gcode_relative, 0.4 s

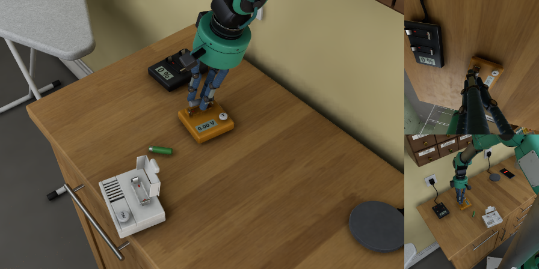R 457 500 56, -28 5 -96, 96 9 -27, 21. Camera 567 -267 791, -9 67 -74, 99 11 -3

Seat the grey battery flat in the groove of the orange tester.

G91 G1 X-0.3 Y2.0 Z-8.3 A0.0 B0.4 C0.2 S0.0
